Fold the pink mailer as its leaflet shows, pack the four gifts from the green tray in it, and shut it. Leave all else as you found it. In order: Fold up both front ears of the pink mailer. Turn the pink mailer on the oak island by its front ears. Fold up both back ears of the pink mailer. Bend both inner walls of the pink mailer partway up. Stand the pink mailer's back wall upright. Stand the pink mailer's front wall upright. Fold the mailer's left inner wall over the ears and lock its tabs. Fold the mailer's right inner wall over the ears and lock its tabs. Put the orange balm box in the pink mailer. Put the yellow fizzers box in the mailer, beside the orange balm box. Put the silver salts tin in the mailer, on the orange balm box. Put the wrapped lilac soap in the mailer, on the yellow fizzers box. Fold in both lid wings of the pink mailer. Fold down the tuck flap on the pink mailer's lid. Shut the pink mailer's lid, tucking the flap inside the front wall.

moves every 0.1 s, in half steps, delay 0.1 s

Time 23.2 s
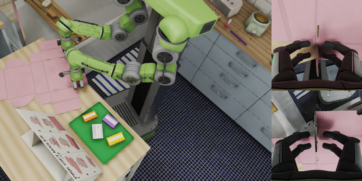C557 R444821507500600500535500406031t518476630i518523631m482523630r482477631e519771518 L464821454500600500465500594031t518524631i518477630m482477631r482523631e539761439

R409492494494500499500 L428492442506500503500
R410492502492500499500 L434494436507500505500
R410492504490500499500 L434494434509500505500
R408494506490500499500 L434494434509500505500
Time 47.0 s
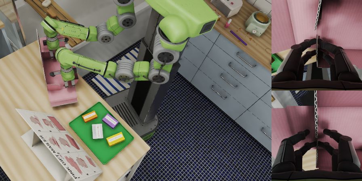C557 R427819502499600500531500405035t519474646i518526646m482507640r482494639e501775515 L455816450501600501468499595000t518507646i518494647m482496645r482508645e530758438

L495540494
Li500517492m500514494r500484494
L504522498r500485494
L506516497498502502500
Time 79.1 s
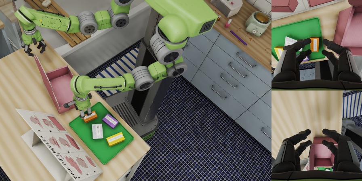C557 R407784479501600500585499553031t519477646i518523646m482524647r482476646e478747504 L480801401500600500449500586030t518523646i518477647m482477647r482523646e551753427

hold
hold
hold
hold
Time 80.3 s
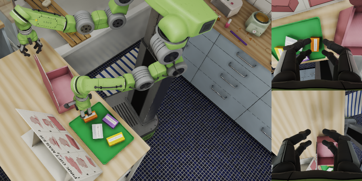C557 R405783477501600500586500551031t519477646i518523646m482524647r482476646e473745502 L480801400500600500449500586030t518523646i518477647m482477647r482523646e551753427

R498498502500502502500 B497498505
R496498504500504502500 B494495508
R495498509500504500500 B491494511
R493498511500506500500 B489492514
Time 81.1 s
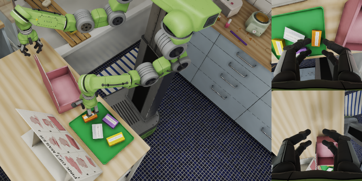C557 R405783478500600500586500551031t518477646i518523646m482524647r482476646e473744504 L488801403500600500445500583030t518523646i518477647m482477647r482523646e557753433

R492498503500504502500 B491493512
R494498503500504500500 B493495509
R498496502 B496497506
hold
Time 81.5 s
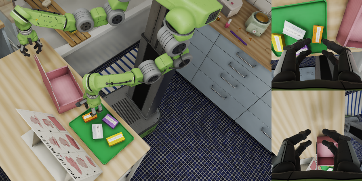C557 R405783477501600500586500551031t518477646i518523646m482524647r482476646e472744505 L493801405500600500441500581030t518523646i518477647m482477647r482523646e561753437

hold
hold
hold
hold
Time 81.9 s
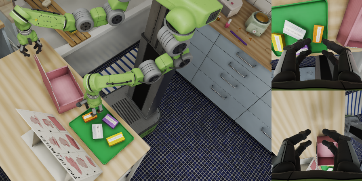C557 R404783477501600500586499551031t518477646i518523646m482524647r482476646e472744505 L493801405500600500441500581030t518523646i518477647m482477647r482523646e561753437

hold
L492528497500510500500t500504500i500496500m500496500r500504500
L481552490500518500500t500509500i500491500m500491500r500509500
L485544489500516500500t500511500i500489500m500489500r500510500
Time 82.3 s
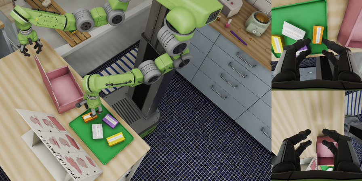C557 R405783477500600500586500551031t519477646i518523646m482524647r482476646e472744506 L492805404500600500445500583034t518525646i518475647m482475647r482525646e561754437

L493518495
hold
hold
hold
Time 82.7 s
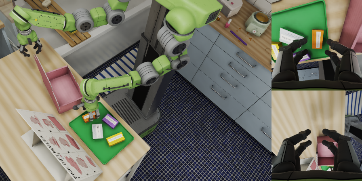C557 R404783477501600500586499551031t518477646i518523646m482524647r482476646e472744506 L490809403500600500449500586052t518534646i518466647m482466647r482533646e559756436

hold
L502498500
L502498500
hold
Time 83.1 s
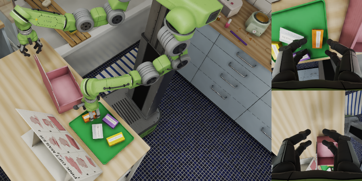C557 R405783477501600500586500551031t518477646i518523646m482524647r482476646e472744505 L490808403500600500449500586053t518535646i518466647m482466647r482534646e559756436

hold
hold
L494524501t500499500i500501500m500501500
L486548497
L488556499
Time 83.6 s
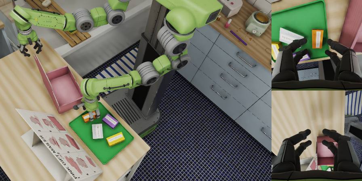C557 R405783477501600500586500551031t519477646i518523646m482524647r482476646e472744506 L490810403500600500449500586053t518535646i518466647m482466647r482534646e559757436

L496544498
L507528493
L513512487
L511510489
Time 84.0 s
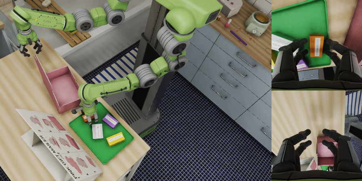C557 R404783477501600500586499551031t518477646i518523646m482524647r482476646e472744506 L488819402500600500449500586051t518534646i518466647m482466647r482534646e558760436

L507514493
L504512498
hold
hold
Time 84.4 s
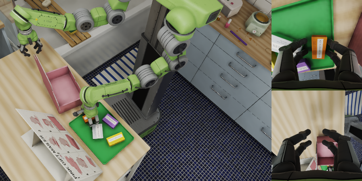C557 R405783477500600500586500551031t519477646i518523646m482524647r482476646e472744506 L489822401500600500449500586051t518534646i518466647m482467647r482534646e558761435

Lm500499500
Lt500497500i500503500m500502500r500498500
Lt500495500i500505500m500505500r500495500
Li500505500
Lt500495500i500505500m500505500r500495500
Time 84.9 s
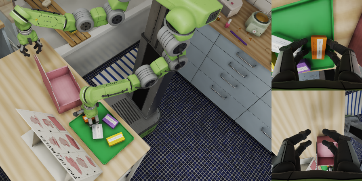C557 R405783477501600500586500551031t518477646i518523646m482524647r482476646e472744506 L489822401500600500449500586047t518532647i518468647m482468647r482532646e558761436

Lt500495500i500505500m500505500r500496500
Lt500495500i500505500m500505500r500495500
Lt500495500i500502500m500505500
Lt500498499i500503499m500502499r500498499
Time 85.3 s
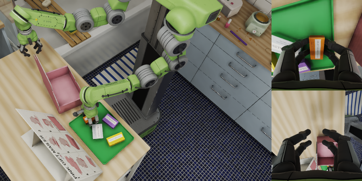C557 R405783477501600500586499551031t519477646i518523646m482524647r482476646e472744506 L489822401500600500449500586037t518526647i518473647m482473647r482528646e558761436

Lt500495498i500509497m500508497r500493498
Lt500491497i500515496m500514496r500487497
Lt500489497i500516495m500515496r500485496
Li500515496
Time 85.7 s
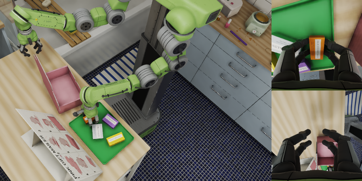C557 R405783477501600500586499551031t518477646i518523646m482524647r482476646e472744506 L489822401500600500449500586036t518526646i518474646m482475646r482527646e558762436

hold
hold
L502464500
L500428502
L495402507
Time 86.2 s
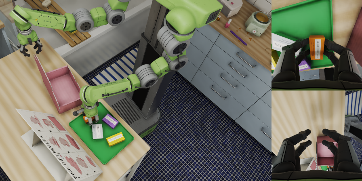C557 R405783477501600500586499551031t518477646i518523646m482524647r482476646e472744506 L489820401500600500449500586034t518525646i518475646m482475646r482526646e558761436

L488400517
L471418537
L455446556
L442474572
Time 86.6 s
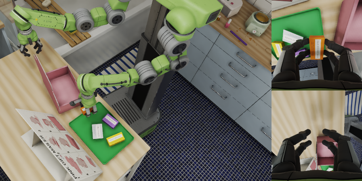C557 R405783477501600500586500551031t518477646i518523646m482524647r482476646e472744506 L485800406500600500449500586034t518525646i518475646m482475646r482526646e556753435

L435490578
L433498580
L433498580
L433498582
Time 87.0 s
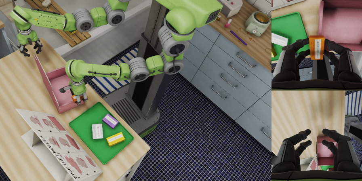C557 R404783477501600500586499551031t518477646i518523646m482524647r482476646e472744505 L471798421501600499449501586034t518525646i518475646m482475646r482526646e546751438

L433500582
L433500582
L433498580
L433498580
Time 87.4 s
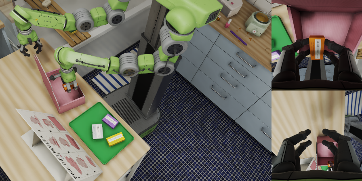C557 R405783477500600500586500551031t518477646i518523646m482524647r482476646e472744506 L457798438501600499449501586034t518525646i518475646m482475646r482526646e534749442

L437498576
L460498548
hold
hold
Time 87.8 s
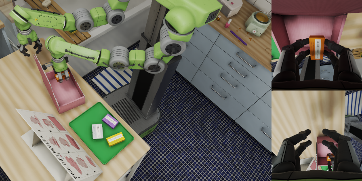C557 R404783477501600500586499551031t518477646i518523646m482524647r482476646e472744506 L446798451501600499449501586034t518525646i518475646m482475646r482526646e523746448

hold
L504498498
hold
hold
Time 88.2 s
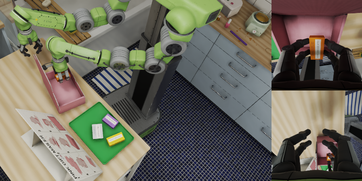C557 R405783477501600500586500551031t518477646i518523646m482524647r482476646e472744505 L446798451500600500449500586034t518525646i518475646m482475646r482526646e523746448

L502500500
hold
hold
hold
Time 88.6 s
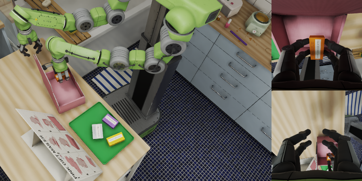C557 R404783477501600500586499551031t519477646i518523646m482524647r482476646e472744506 L446798451500600500449500586034t518525646i518475646m482475646r482526646e523746448

L502532500
L502568500
L504588500
L502584500
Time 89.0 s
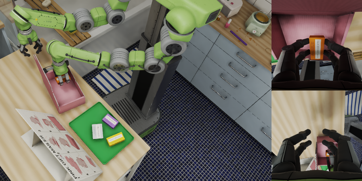C557 R405783477501600500586500551031t518477646i518523646m482524647r482476646e472744506 L446805451500600500449500586034t518525646i518475646m482475646r482526646e523749448

L502568500
L504550500
L504530498
L504520500
